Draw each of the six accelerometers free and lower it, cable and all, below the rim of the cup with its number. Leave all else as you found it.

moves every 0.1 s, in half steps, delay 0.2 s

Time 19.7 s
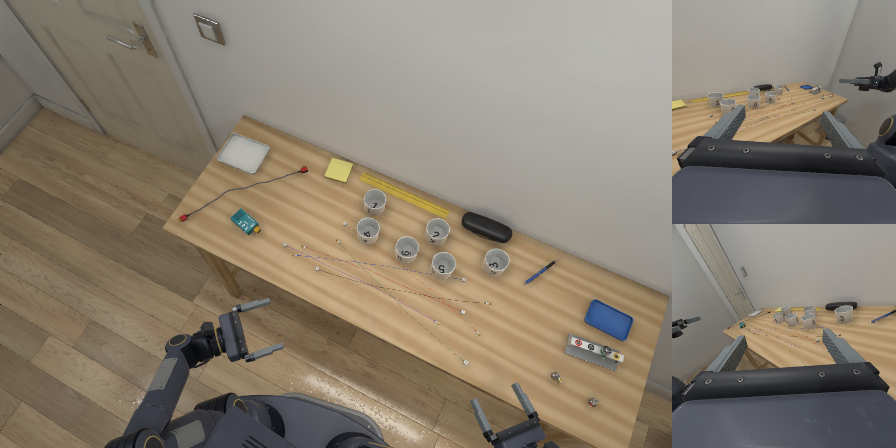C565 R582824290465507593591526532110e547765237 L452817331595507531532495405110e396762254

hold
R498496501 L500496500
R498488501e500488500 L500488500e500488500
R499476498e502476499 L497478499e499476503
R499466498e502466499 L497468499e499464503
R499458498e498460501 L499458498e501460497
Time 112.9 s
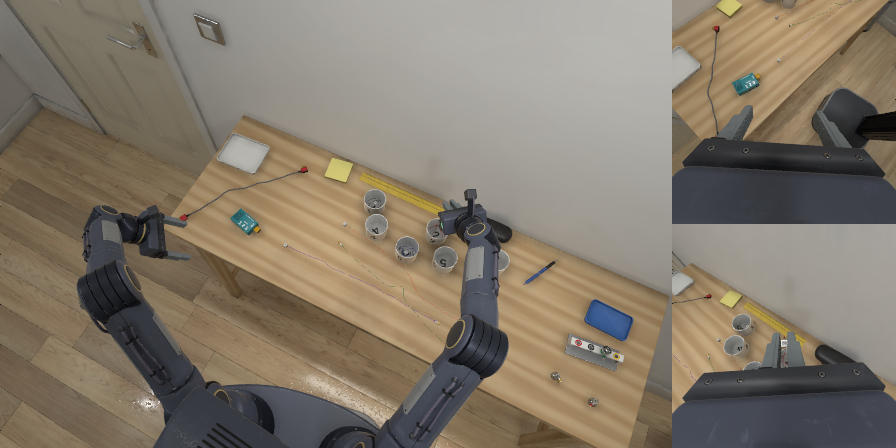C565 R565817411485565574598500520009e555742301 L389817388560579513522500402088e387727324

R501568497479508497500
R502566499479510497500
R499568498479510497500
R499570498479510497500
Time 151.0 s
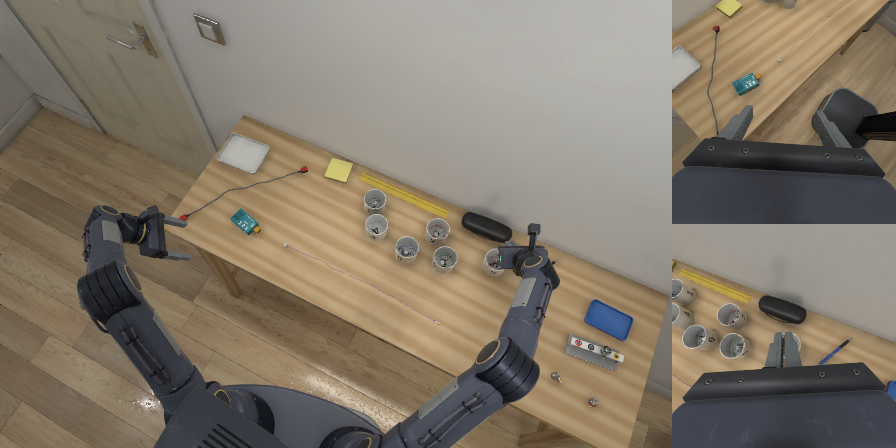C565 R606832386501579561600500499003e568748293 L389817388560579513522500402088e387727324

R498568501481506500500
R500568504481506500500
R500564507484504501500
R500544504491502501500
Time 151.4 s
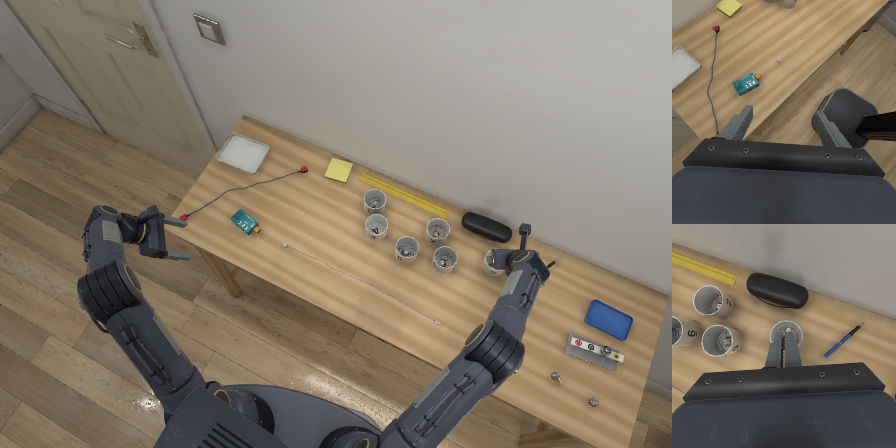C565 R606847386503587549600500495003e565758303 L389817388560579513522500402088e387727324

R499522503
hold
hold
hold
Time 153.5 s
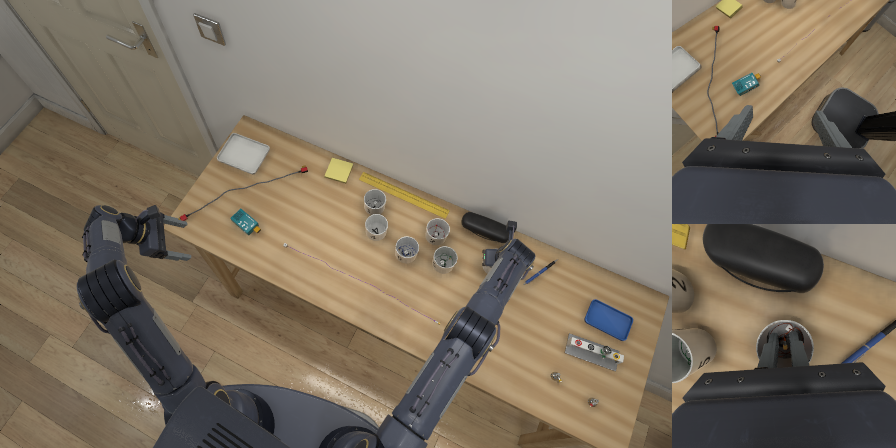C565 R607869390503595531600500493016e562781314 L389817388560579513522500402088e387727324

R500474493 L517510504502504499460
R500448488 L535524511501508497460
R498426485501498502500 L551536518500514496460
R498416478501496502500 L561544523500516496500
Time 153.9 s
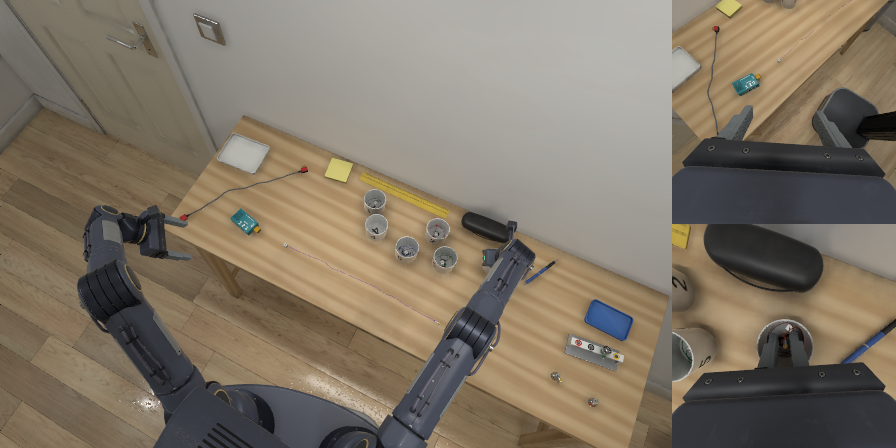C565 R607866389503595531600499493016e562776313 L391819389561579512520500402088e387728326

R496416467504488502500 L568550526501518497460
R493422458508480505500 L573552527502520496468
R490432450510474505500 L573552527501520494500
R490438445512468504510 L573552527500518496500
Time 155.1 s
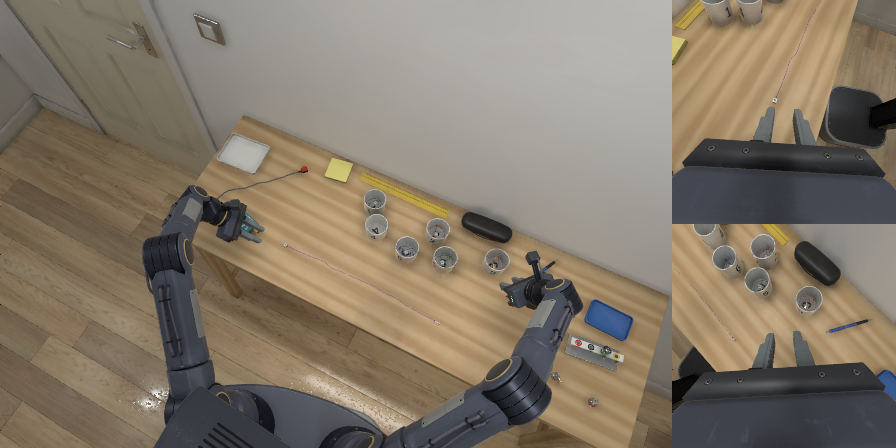C565 R601827353476586545590502543026e571736273 L436853406567573485479499402026e403762355

R486466405510472505500 L522552498e522542512
R487470414510474505500 L514538496e510530508
R488478432508480505500 L506518499
R492484449505486504500
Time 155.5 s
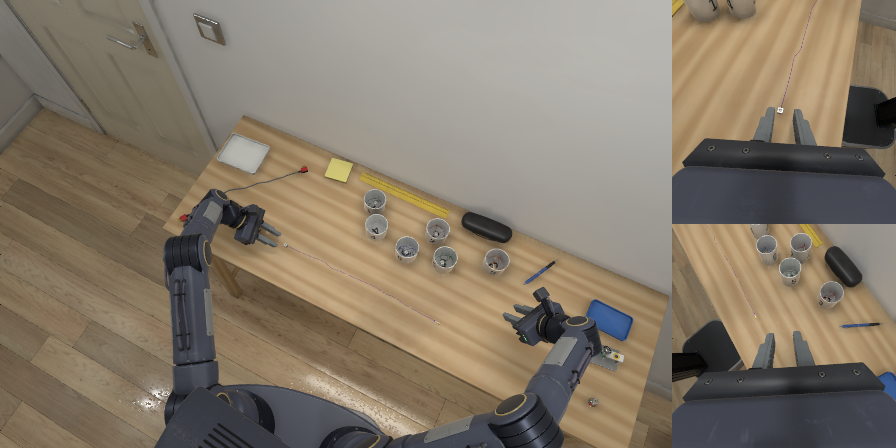C565 R597820333464581546579501561026e569730260 L444865407568572482475500403026e407772359

R495490473
R499496491500498500500
R499500498
R499500498
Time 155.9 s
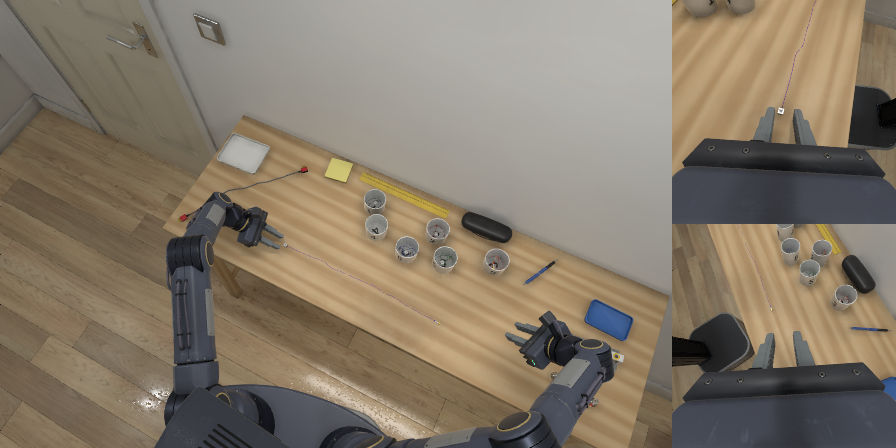C565 R596817324458579545573500568026e568729256 L444867407568572483475500403026e407773359

hold
hold
hold
L496498498
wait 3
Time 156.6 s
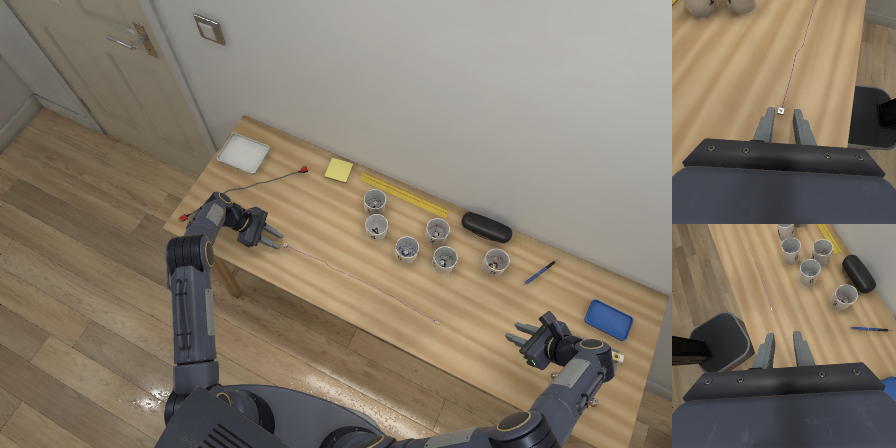C565 R596817324458579545573500568026e568729256 L444867407568572483475500403026e407772359

L509510499501496506500
L518520498502494511500
L520522497503494512500
L515520498502494511500
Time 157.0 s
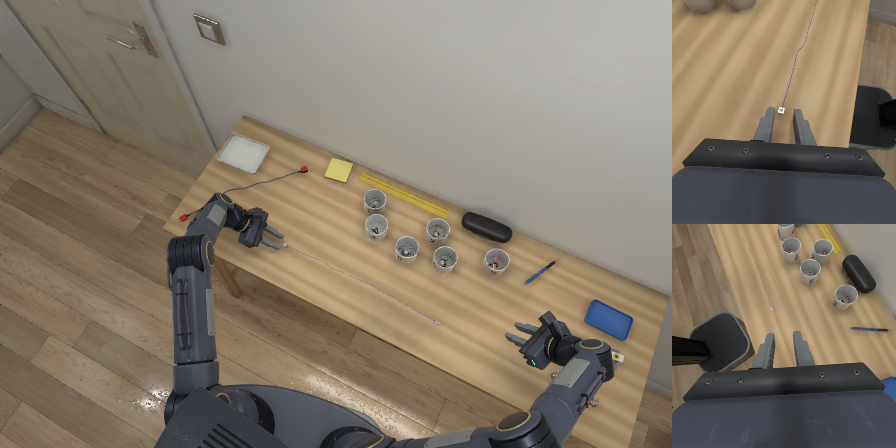C565 R596817324458579545573500568026e568729256 L446869407565574485477500403026e409772359

L512514500503496508500
L509510499501498506500
L503506498
hold
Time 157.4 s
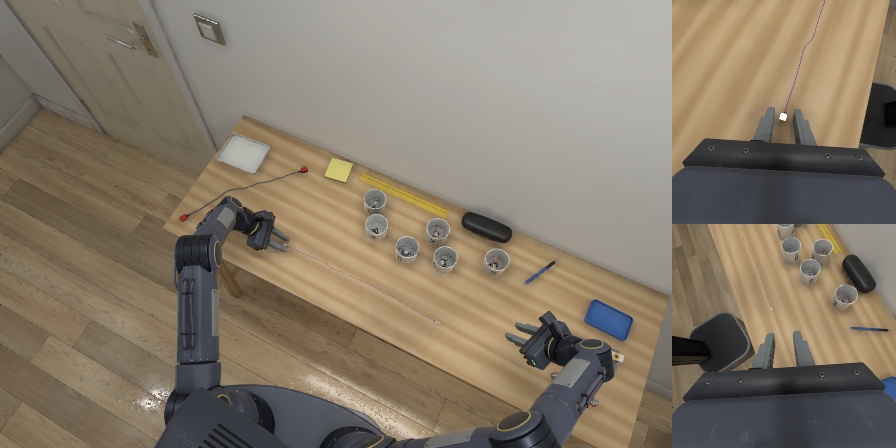C565 R596817324458579545573500568026e568729256 L449873407561579488480500402026e413771359

hold
L499498498502500499481
hold
hold
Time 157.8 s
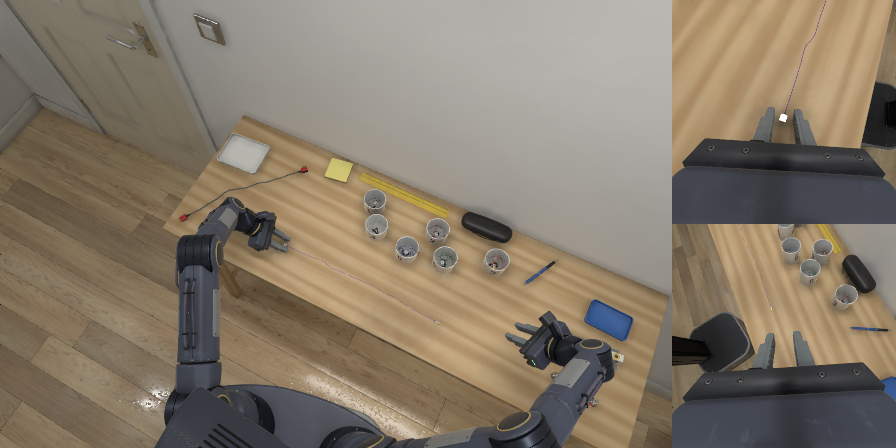C565 R596817324458579545573500568026e568729256 L449873407560579488480500402026e413771359

hold
hold
hold
hold
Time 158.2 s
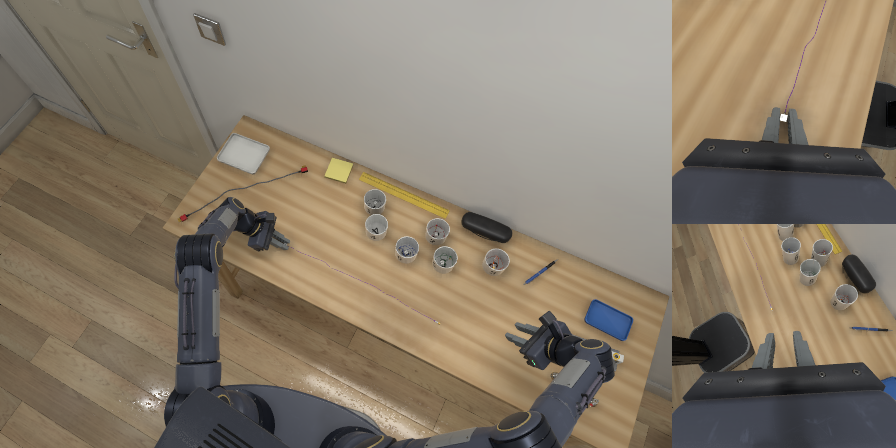C565 R596817324458579545573500568026e568729256 L449873407561579488480500402010e413771359

hold
L500474504499498498497
L503446508499498494500
L503420512499498494500
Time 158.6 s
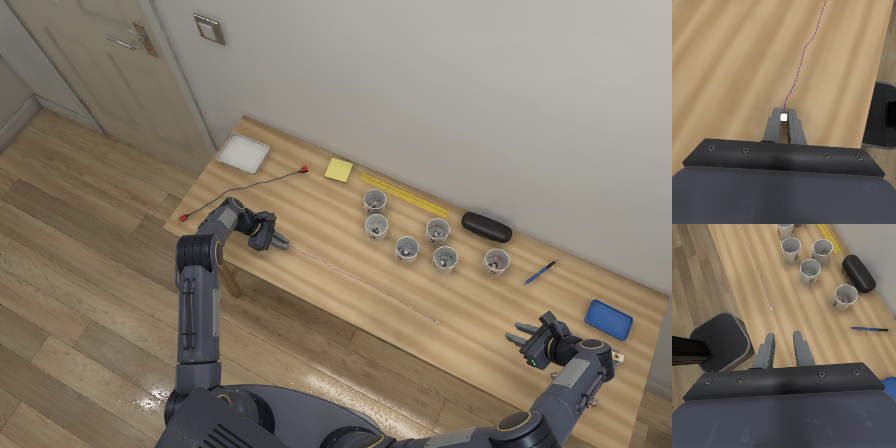C565 R596817324458579545573500568026e568729256 L449873407561579488481500402009e413771359

L506412513499498494500
L508402516499498494500
L507400515499498494500
L507400515499496494500
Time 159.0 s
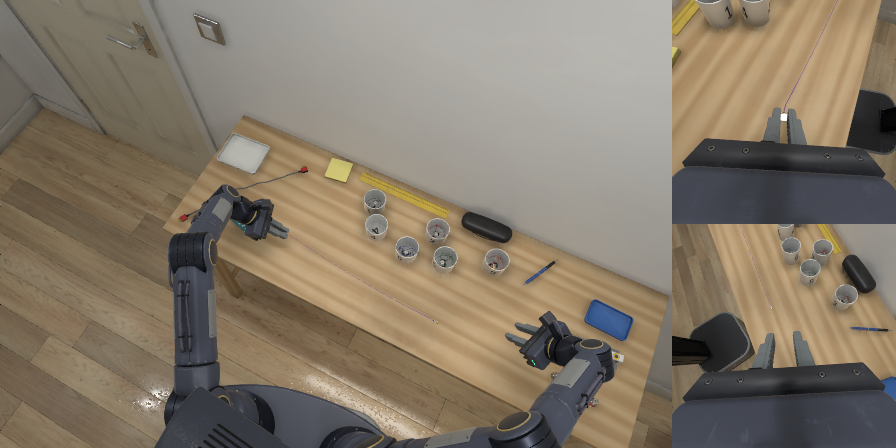C565 R596817324458579545573500568026e568729256 L450856410564576489482500402009e412763356

L508398514500494493500
L508396514499494491500
L509398511497496492500
L511400510499494494500
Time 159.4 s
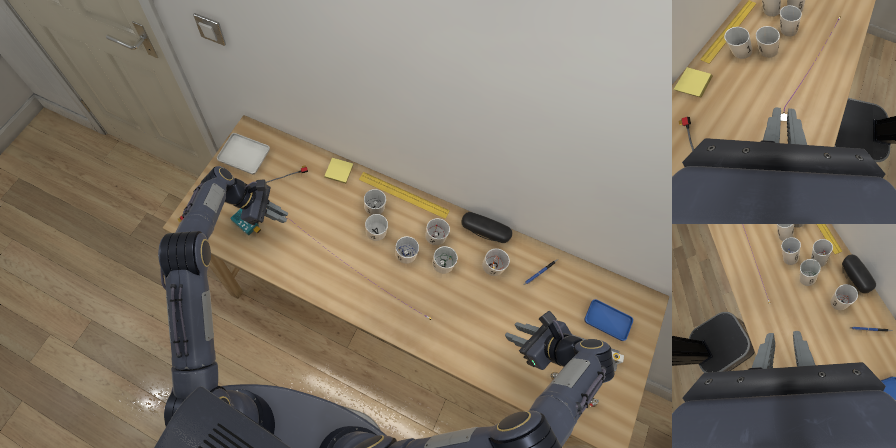C565 R596817324458579545573500568026e568729256 L452834414568573491486500401009e411753352

L511402507500492493500
L511400507500492493500
L513398506500494493500
L514402503500492493500
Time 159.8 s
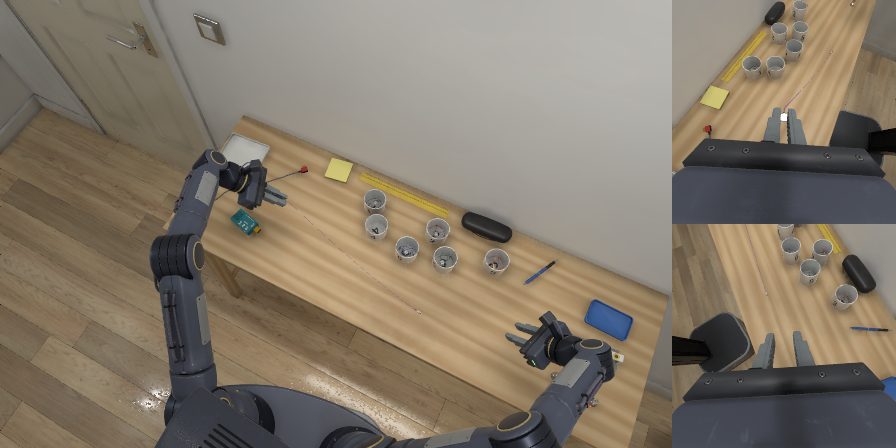C565 R596817324458579545573500568026e568729256 L455810416572569494492500400009e410743346

L513404499499492491500
L512406497500492493500
L512408497500492493500e508474479
L513414494500490493500
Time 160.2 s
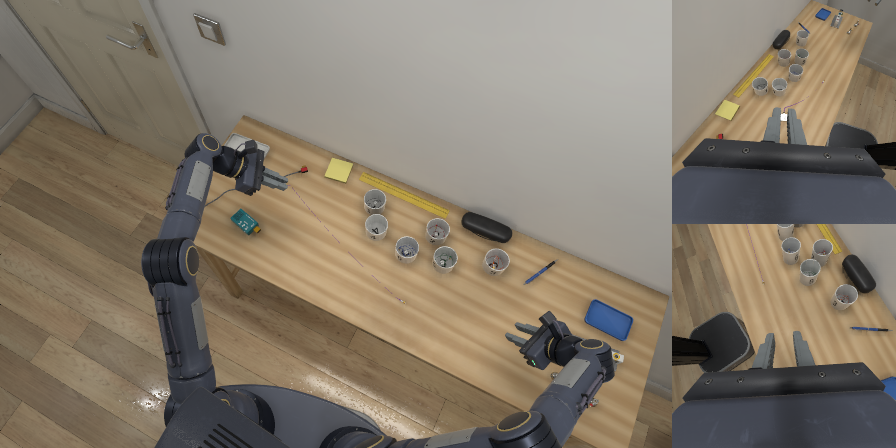C565 R596817324458579545573500568026e568729256 L458792417576565498497500400009e409738342

L514414492500490493500
L514420489500492493500
L516422488500492493500
L521430485500490493500
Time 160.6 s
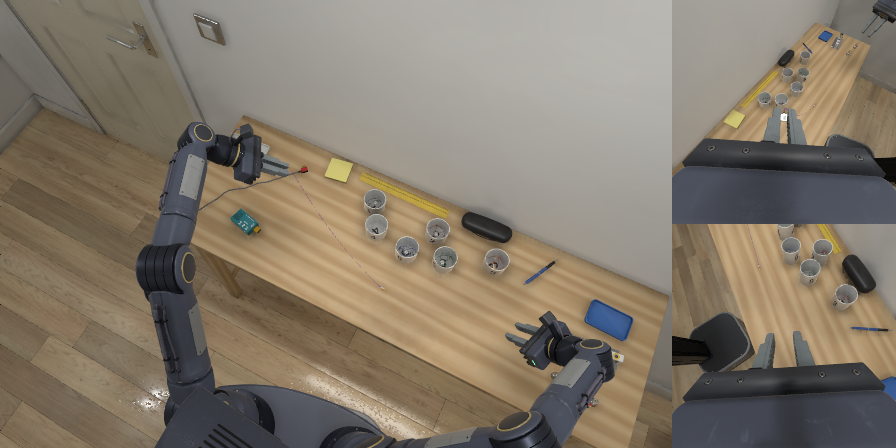C565 R596817324458579545573500568026e568729256 L461771416579561504504500400009e410730335

L530434479500490493500
L548444468500490493500
L565456460500492493500
L570472454503492493500
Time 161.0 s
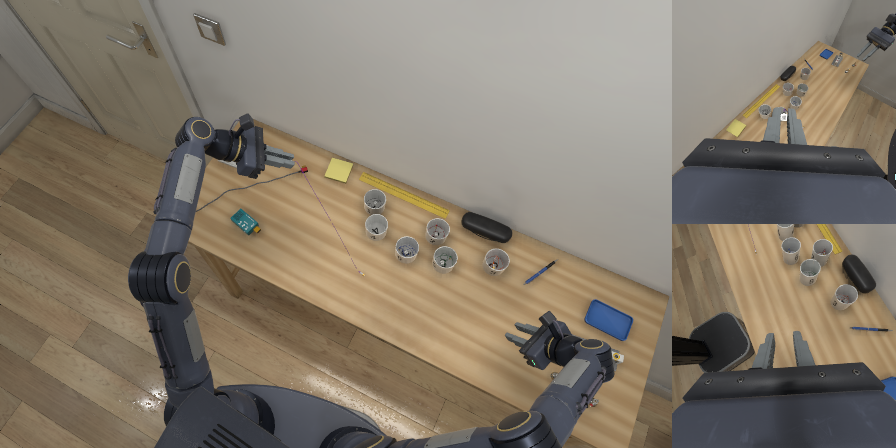C565 R596817324458579545573500568026e569729256 L467759412581558509511500401009e410725330

L568486453503490493500
L566490455500490493500
L564492456500492493500
L561492458501492494500
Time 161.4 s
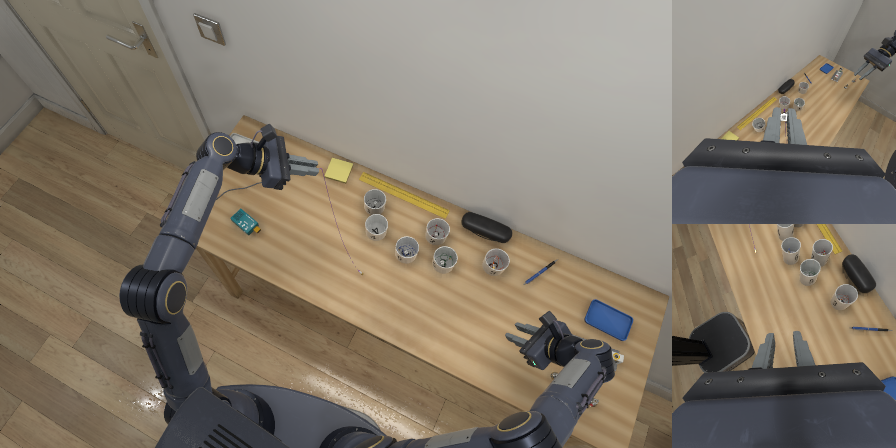C565 R596817324458579545573500568026e569729256 L482754403583553515518500402009e411718320

L557492460501492494500
L554492466503492493500
L551484473503494493500
L545454482500494493500
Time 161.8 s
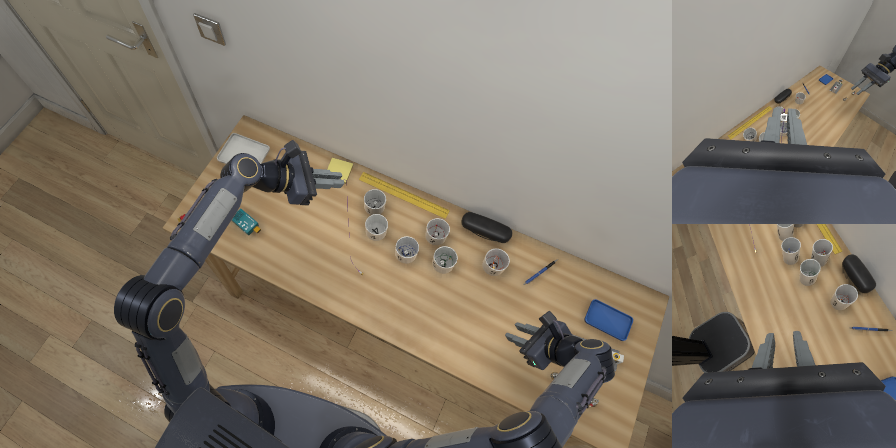C565 R596817324458579545573500568026e569729256 L498752394585549521524500403009e412714312

L541424494500494493500
L530412507503494493500
L524416520503494493500
L516438530503496493500
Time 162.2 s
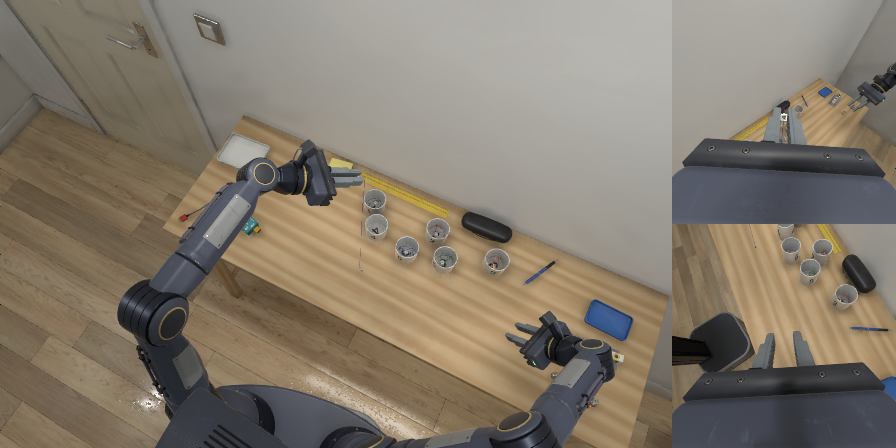C565 R596817324458579545573500568026e569729256 L507739392586544526529500404009e416713310

L513462537503496493500
L510484539502496492500
L508494540502498492500
L508500540503498493500
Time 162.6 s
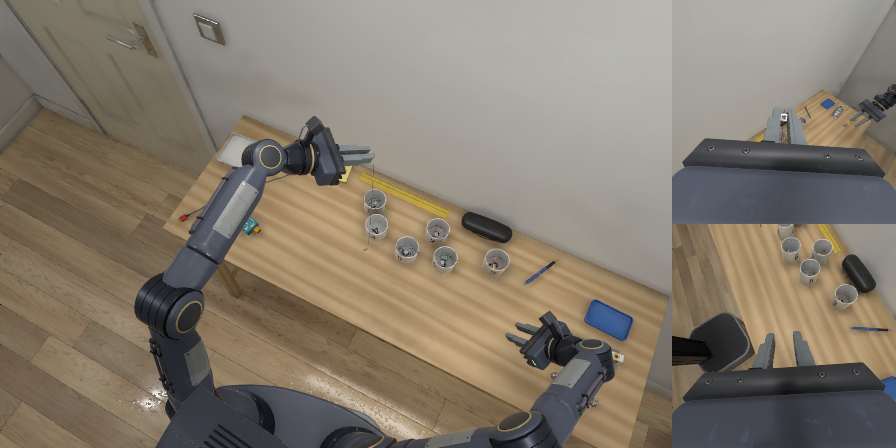C565 R596817324458579545573500568026e569729256 L510730399587541529531500405009e420715313

L510502539503498493500
L510502536
L510502536
L511500533
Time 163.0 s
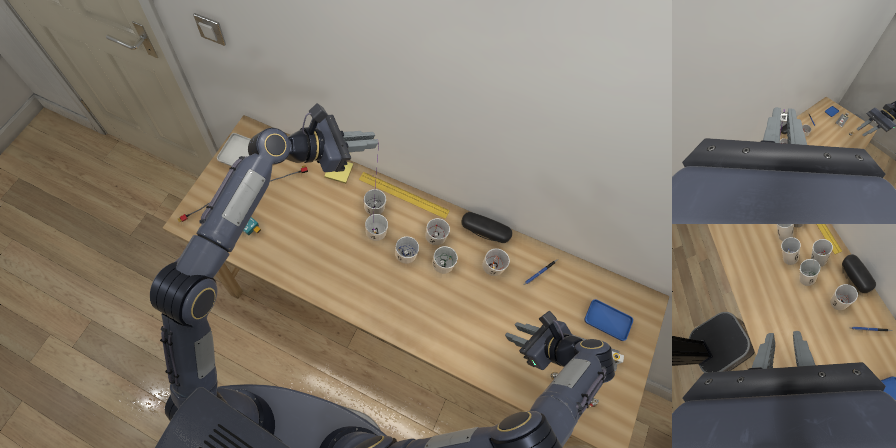C565 R596817324458579545573500568026e568729256 L513730407588536530532500405009e424719320

L511500533
L509500530
L508500524
L501500513
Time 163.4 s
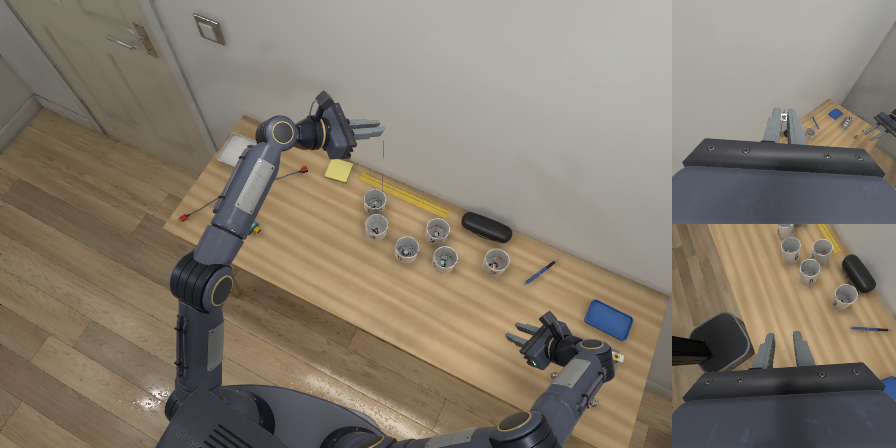C565 R596817324458579545573500568026e568729256 L517731416588536530532500405009e431726329

L498498504
hold
L498498497
hold
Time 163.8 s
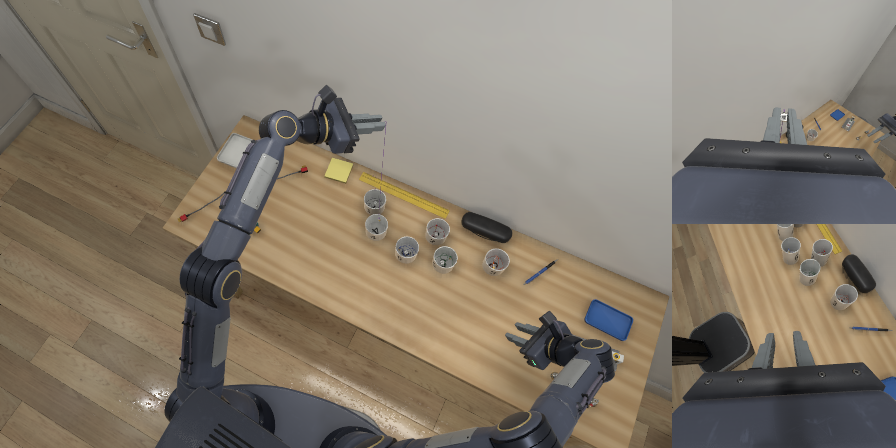C565 R596817324458579545573500568026e568729256 L517731418588536530532500405009e433728331

hold
hold
hold
L494500499
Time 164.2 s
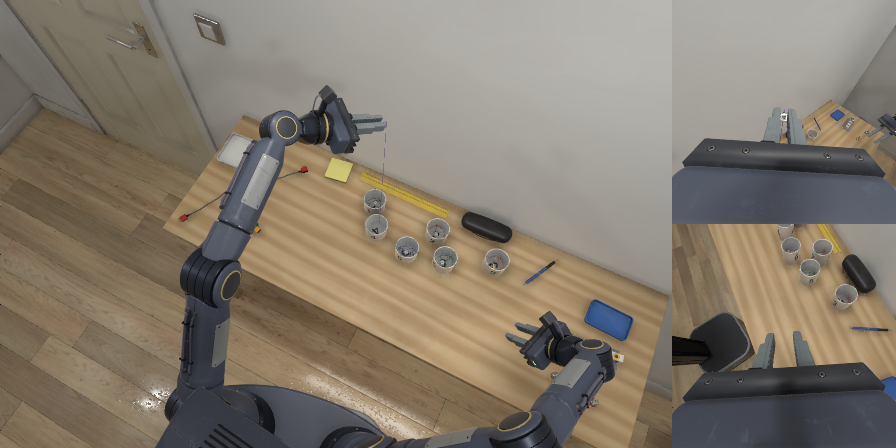C565 R596817324458579545573500568026e568729256 L517731418588536530532500405009e433728331

hold
L496498498
hold
hold
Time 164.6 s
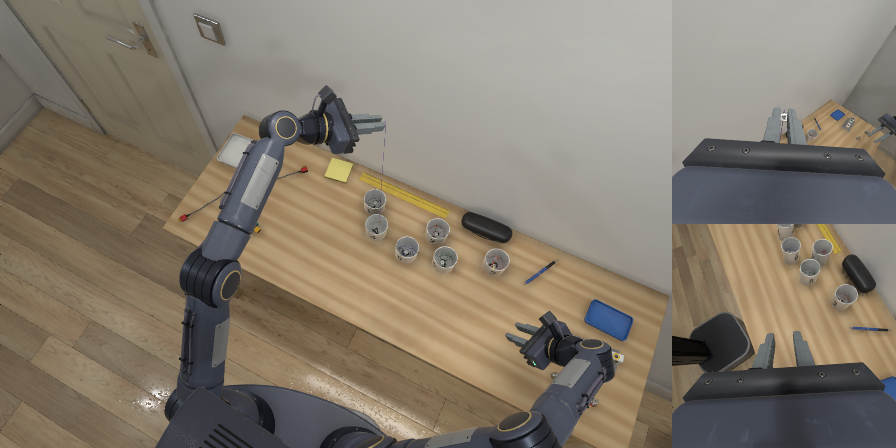C565 R596817324458579545573500568026e568729256 L517731418588536530532500405009e433728331

L517518516506500487500
L534536533509500476500
L542548542506500482500
L540544539
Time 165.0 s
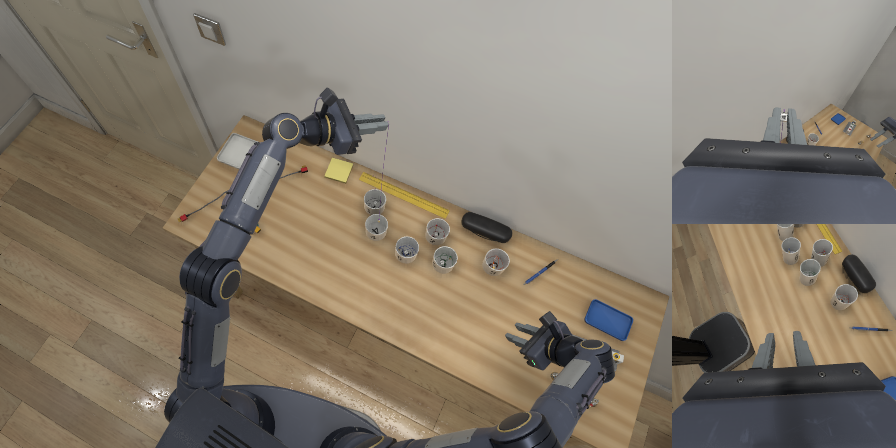C565 R596817324458579545573500568026e568729256 L520734420590530531532500405009e433729332

L525542522
L501538502
L468526475e466464479
L444514455e443442460
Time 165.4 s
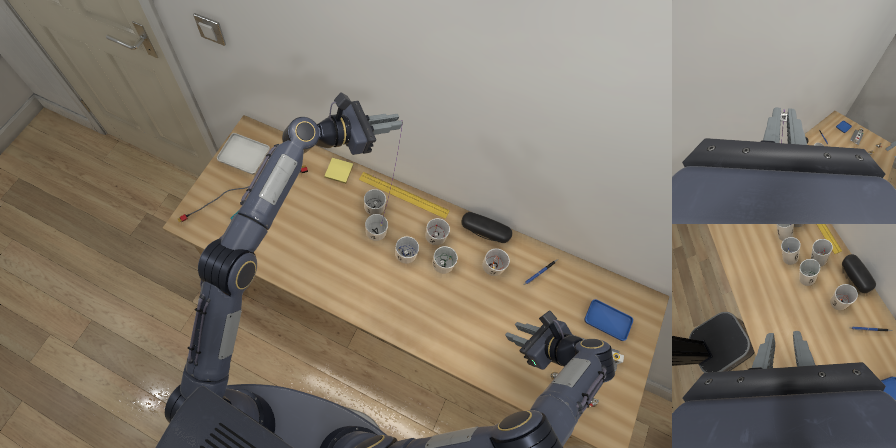C565 R596817324458579545573500568026e568729256 L528745427592525531532500405009e437738339

L435508444
L441510447
L466512467
L487516487
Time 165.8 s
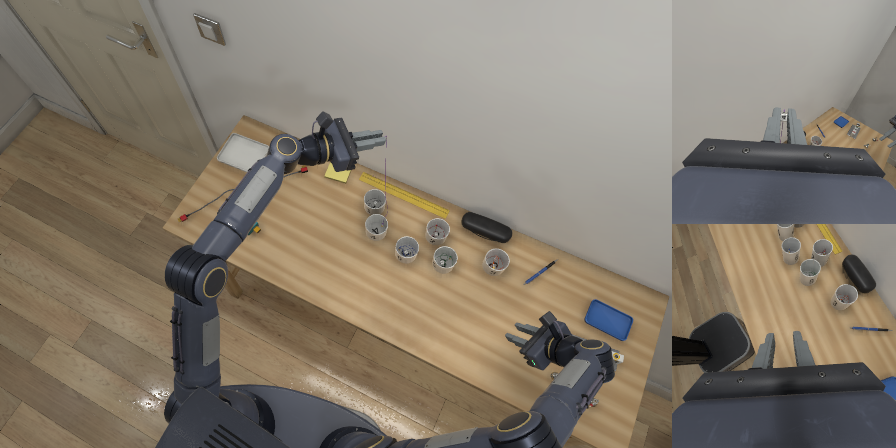C565 R596817324458579545573500568026e568729256 L516747417592524532533500406009e423726330

L503526505
L511538510
L510542508498498504500
L505542504495498508500
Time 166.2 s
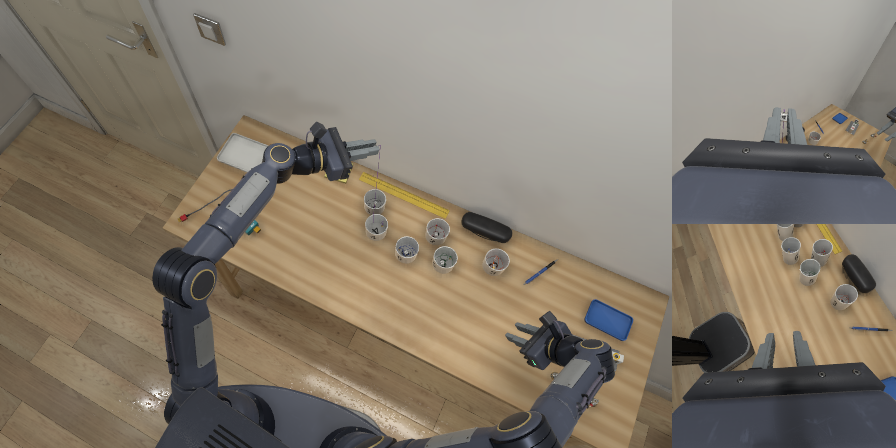C565 R596817324458579545573500568026e569729256 L516753417592524532532500405009e422727331

L501536502496498509500
L501534502498498508500
L500532500498496508500
L498532501498496508500
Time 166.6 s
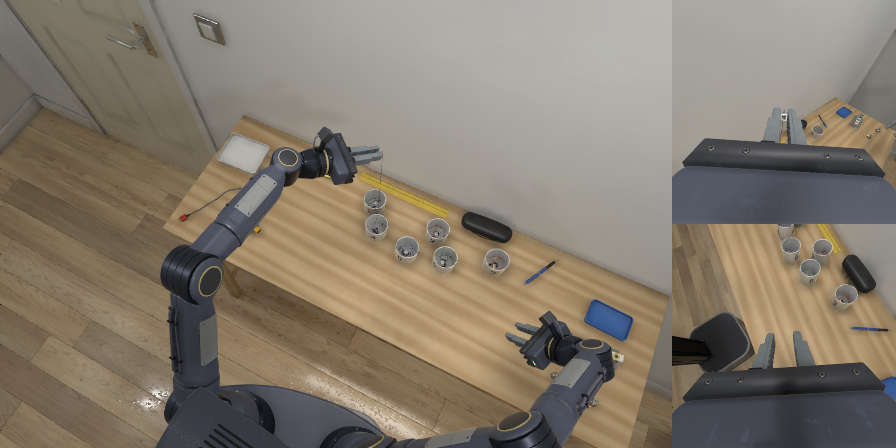C565 R596817324458579545573500568026e568729256 L517761418590530532534500406009e424728332

L500530500497498507500
L500532500497498507500
L497532499498498508500
L496530498498498508500
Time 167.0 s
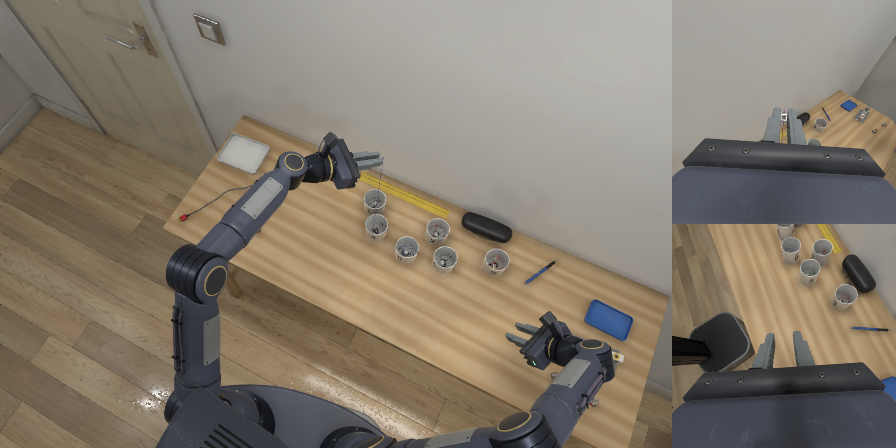C565 R596817324458579545573500568026e568729256 L518768418587536533536500407009e426729333

L498530497495496508500
L499530498495496508500
L497532499497498507500
L494532499497498507500
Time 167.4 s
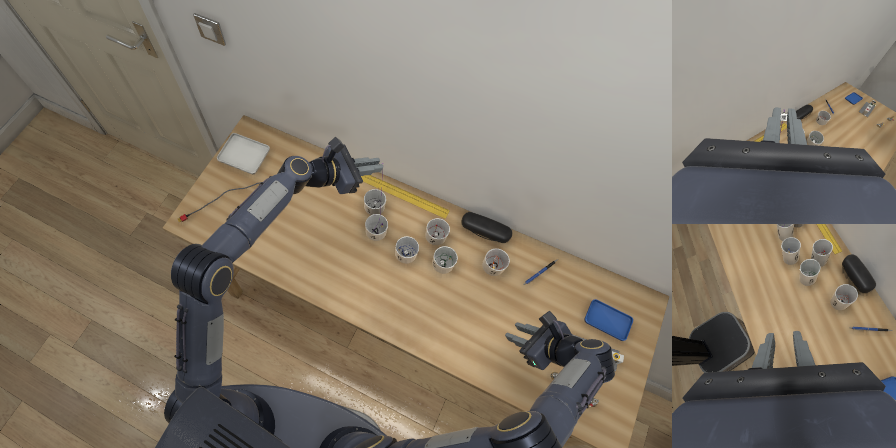C565 R596817324458579545573500568026e568729256 L518776418584543534538500408009e429730333

L493532497498498508500
L494530494498498508500
L494530494497496507500
L494532494495496508500
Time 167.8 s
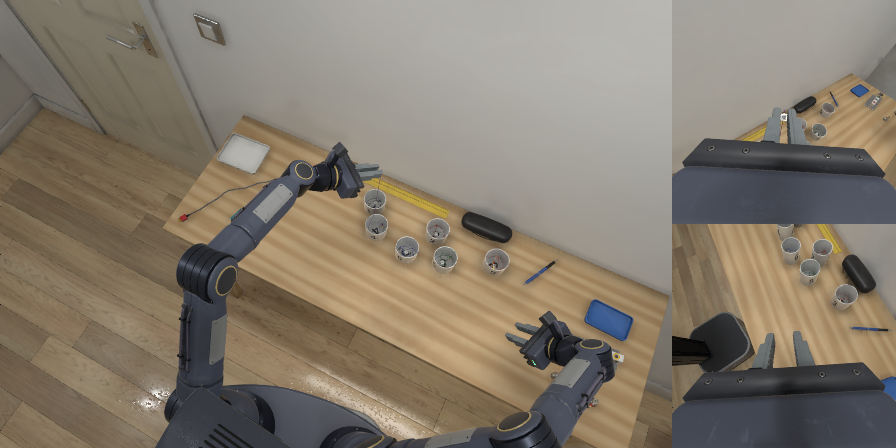C565 R596817324458579545573500568026e568729256 L517782418581547535539500408009e431730334

L492532495495498508500
L492532495497498507500
L495534496498498508500
L497536495496498509500
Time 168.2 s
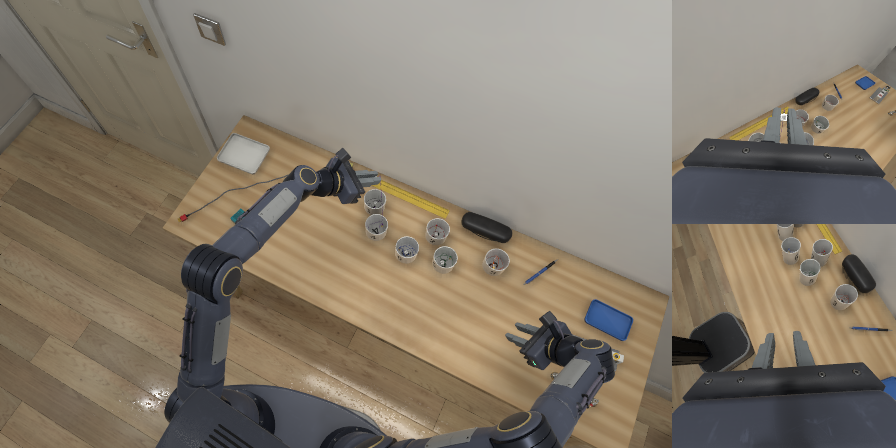C565 R596817324458579545573500568026e568729256 L517789417578553535541500409009e433731334

L498540497495496510500
L496546498495496510500
L497552499495496510500
L497558499494494513500
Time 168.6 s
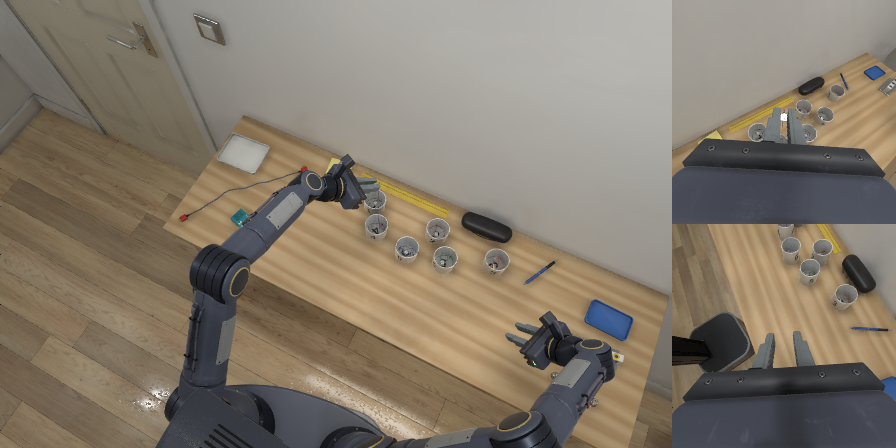C565 R596817324458579545573500568026e568729256 L517800417572560535543500410009e437733334

L499564498493494516500
L497566499492494514500
L497568499491496515500
L497570499491494515500
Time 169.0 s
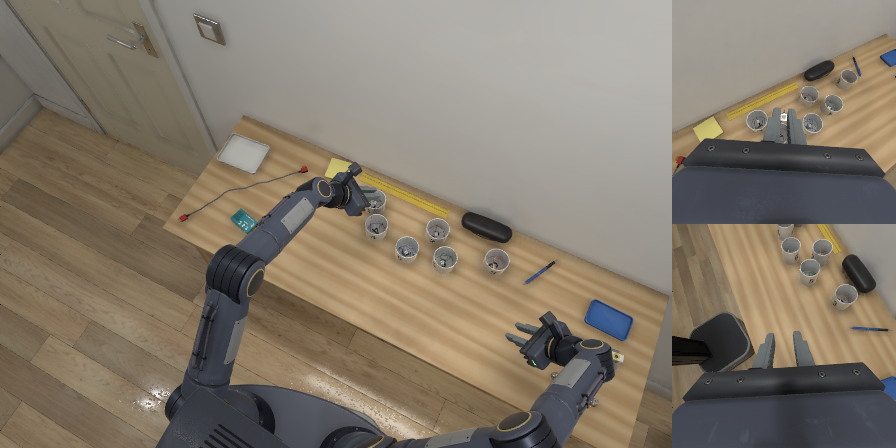C565 R596817324458579545573500568026e568729256 L517811417565568534546500411009e442736335

L499570498492494517500
L498570497493494516500
L499568498492494514500
L497568499491494515500
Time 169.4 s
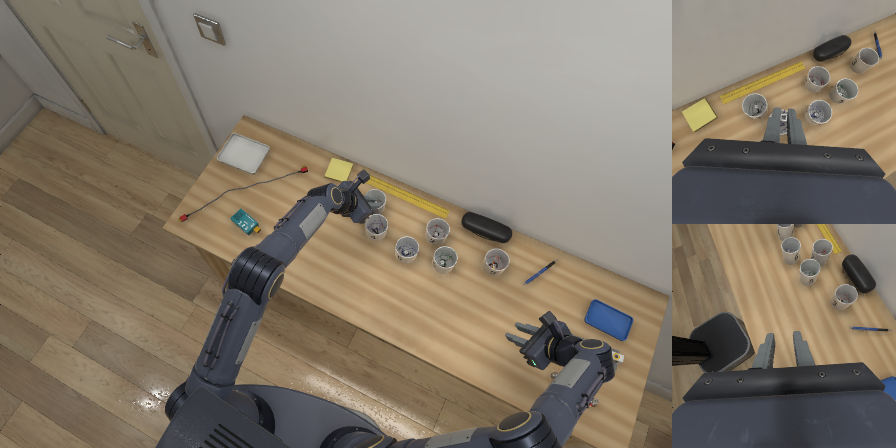C565 R596817324458579545573500568026e568729256 L517827417555577532550500413009e451743336

L499568498491496515500
L499568498492494514500
L501568502492494514500
L505566504491496512500
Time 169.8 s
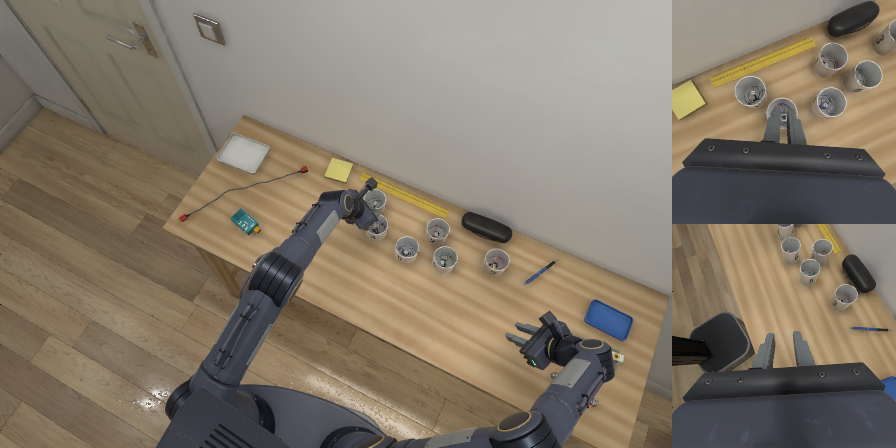C565 R596817324458579545573500568026e568729256 L517844417544585528554500416009e462756338

L504552502492496510500
L501532502496498505500
L500512500
hold
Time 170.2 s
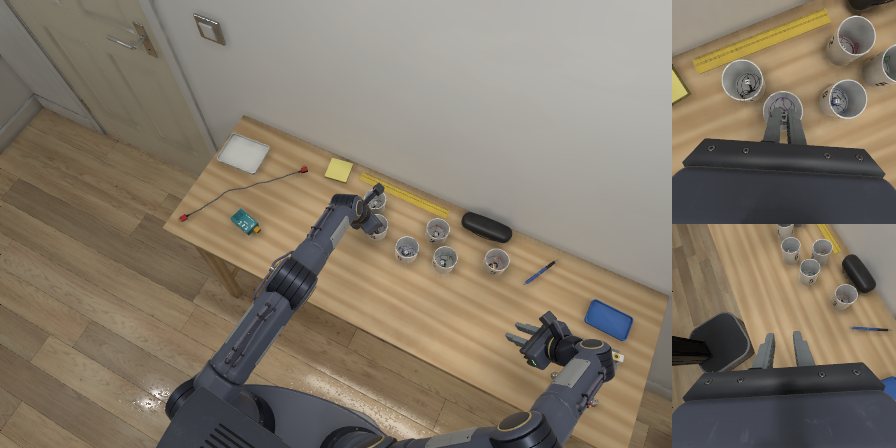C565 R596817324458579545573500568026e568729256 L518855418537590524556500417009e466766340

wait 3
L497498499
hold
L497498499
hold
L497498499
hold
L498500501
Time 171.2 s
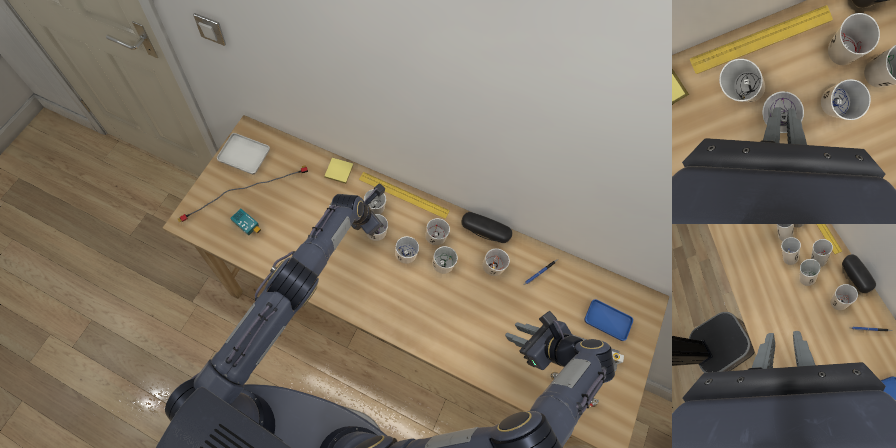C565 R596817324458579545573500568026e568729256 L518856418537590525556500417009e466768340

L506516506498500504500
L511534510494500509500
L510544505494500509500
L503542501497500507500
L498534497
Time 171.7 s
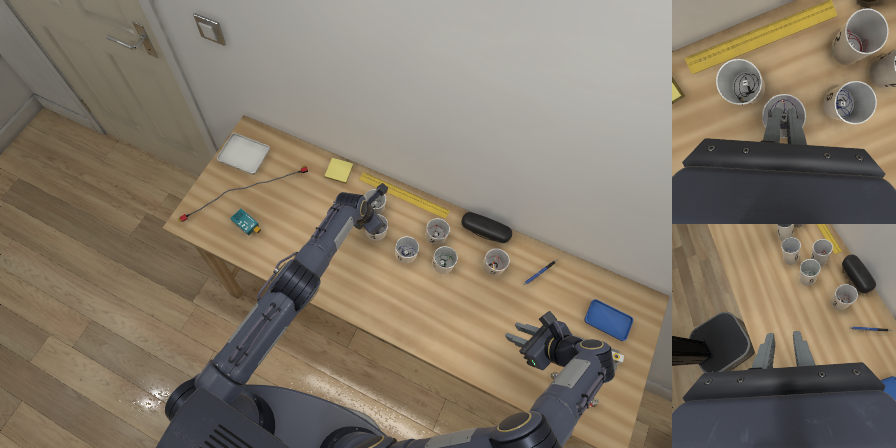C565 R596817324458579545573500568026e568729256 L520860420534592522556500417009e467776342

L496524498
L497514499
L497506499500500500507
hold
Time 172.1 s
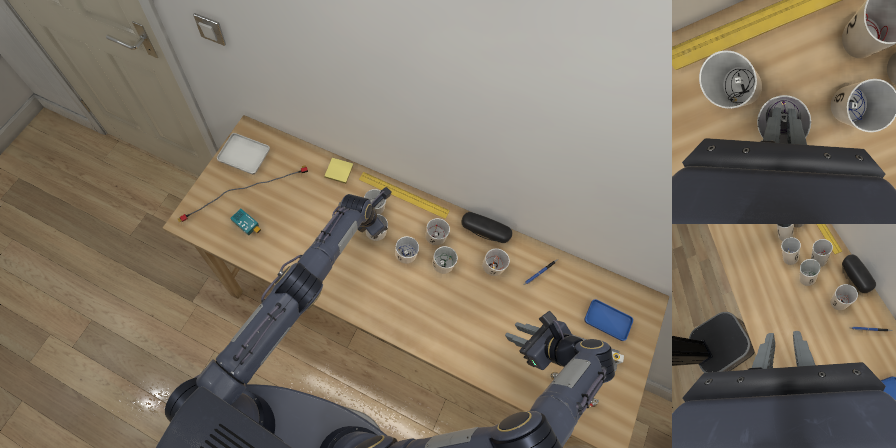C565 R596817324458579545573500568026e568729256 L521868420531593521556500417009e467785343

hold
L498498497
hold
hold
